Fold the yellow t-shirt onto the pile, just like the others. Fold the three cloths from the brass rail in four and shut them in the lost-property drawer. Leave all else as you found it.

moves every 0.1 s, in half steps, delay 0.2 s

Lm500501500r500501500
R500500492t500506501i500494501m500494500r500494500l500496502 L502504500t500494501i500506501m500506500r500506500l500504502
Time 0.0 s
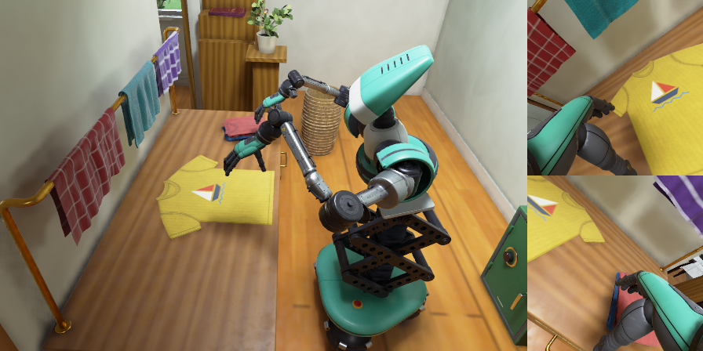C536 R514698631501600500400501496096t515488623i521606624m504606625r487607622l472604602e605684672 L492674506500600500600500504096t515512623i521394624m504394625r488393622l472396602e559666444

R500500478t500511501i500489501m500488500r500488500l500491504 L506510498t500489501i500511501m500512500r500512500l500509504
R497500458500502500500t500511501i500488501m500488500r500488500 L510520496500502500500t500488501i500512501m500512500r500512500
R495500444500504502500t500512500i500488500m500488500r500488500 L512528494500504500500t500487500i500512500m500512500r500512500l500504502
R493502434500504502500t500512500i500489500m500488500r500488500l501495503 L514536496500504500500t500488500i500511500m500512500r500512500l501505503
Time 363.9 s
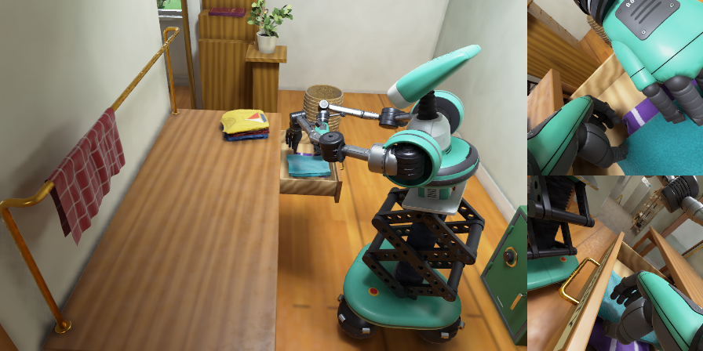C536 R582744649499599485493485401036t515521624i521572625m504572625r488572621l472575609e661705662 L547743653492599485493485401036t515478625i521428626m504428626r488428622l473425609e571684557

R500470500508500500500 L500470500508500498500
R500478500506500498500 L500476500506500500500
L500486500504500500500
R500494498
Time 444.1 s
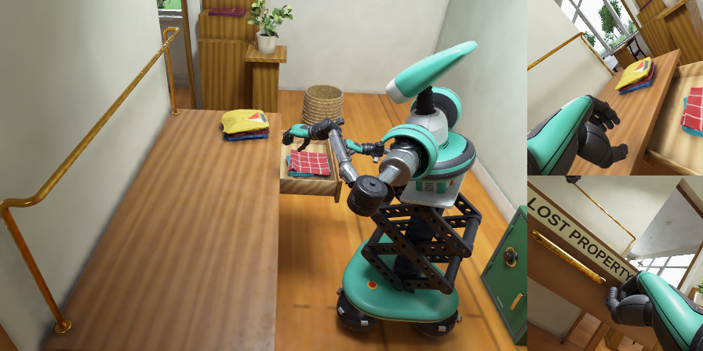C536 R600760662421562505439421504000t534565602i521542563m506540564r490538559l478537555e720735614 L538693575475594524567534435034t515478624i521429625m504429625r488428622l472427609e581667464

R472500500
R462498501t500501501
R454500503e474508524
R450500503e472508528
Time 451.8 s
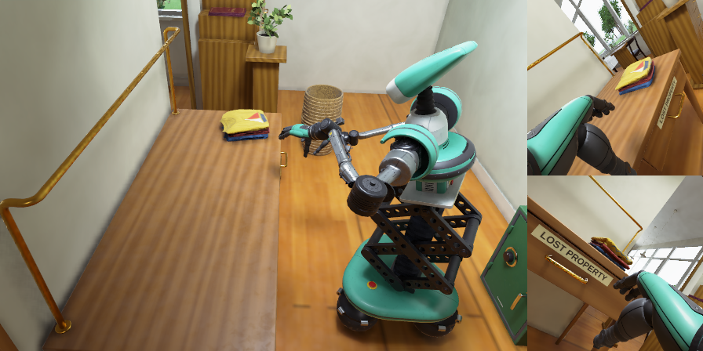C536 R567749664428569509431428509094t516492624i521600626m504603626r488598624l472594607e699713670 L538693575476594524567534435096t515512623i521394624m504394626r488393621l473398604e581667464

hold
hold
hold
hold
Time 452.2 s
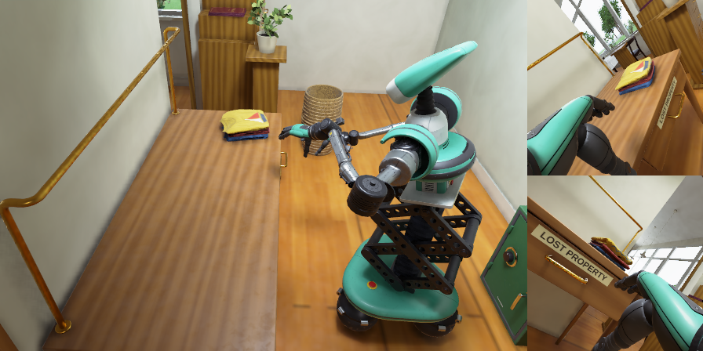C536 R567749664428569509431428509096t515488623i521601626m504606625r487606622l472603603e699713670 L538693575476594524567534435096t515512623i521394624m504394626r488393621l473398604e581667464

hold
hold
hold
hold
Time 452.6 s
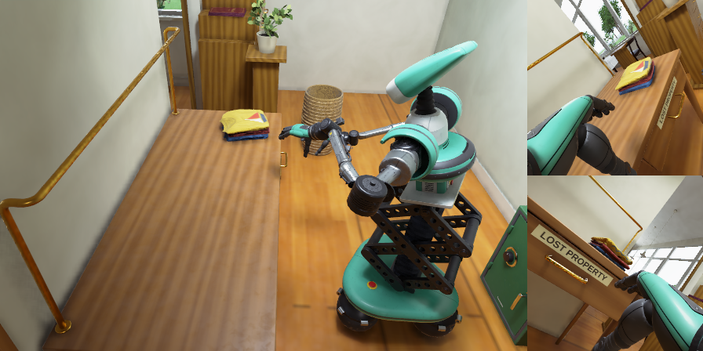C536 R567749664428569509431428509096t515488623i521601626m504606625r487606622l472603603e699713670 L538693575476594524567534435096t515512623i521394624m504394626r488393621l473398604e581667464

hold
hold
hold
hold
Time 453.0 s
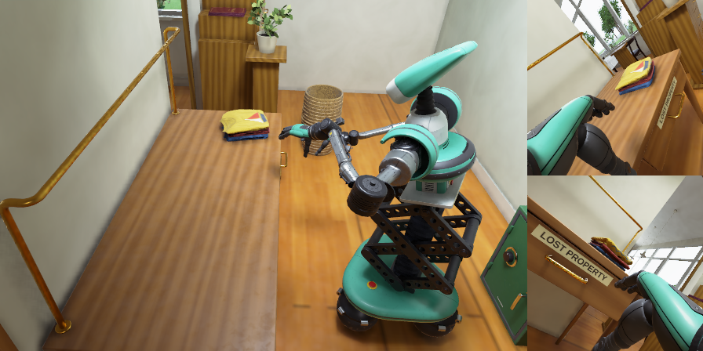C536 R567749664428569509431428509096t515488623i521601626m504606625r487606622l472603603e699713670 L538693575476594524567534435096t515512623i521394624m504394626r488393621l473398604e581667464

done
